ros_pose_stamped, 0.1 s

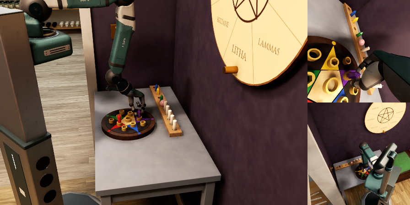R 401 -205 74, -7 -28 -96, 99 -16 -2, 13, tips 15 27 125, 16 67 125, 6 43 70. Base. Camera -519 -1061 782, 68 57 -46, 64 -77 1
pose: {position: {x: 0.4013, y: -0.2052, z: 0.0735}, orientation: {x: 0.754, y: 0.641, z: -0.117, w: 0.086}}
gripper: {position: 0.0134}
thumb: {thumb_x: 0.0153, thumb_y: 0.0265, thumb_z: 0.1246}
index: {index_x: 0.0156, index_y: 0.0668, index_z: 0.1253}
middle: {middle_x: 0.0062, middle_y: 0.0431, middle_z: 0.0696}
base: {forward: 0.0000, left: 0.0000, turn_left: 0.000}

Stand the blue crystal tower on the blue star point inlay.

pose: {position: {x: 0.4129, y: -0.2000, z: 0.0985}, orientation: {x: 0.753, y: 0.643, z: -0.112, w: 0.082}}
gripper: {position: 0.0156}
thumb: {thumb_x: 0.0149, thumb_y: 0.0249, thumb_z: 0.1246}
index: {index_x: 0.0152, index_y: 0.0680, index_z: 0.1253}
middle: {middle_x: 0.0062, middle_y: 0.0423, middle_z: 0.0722}
base: {forward: -0.0003, left: 0.0000, turn_left: 0.000}
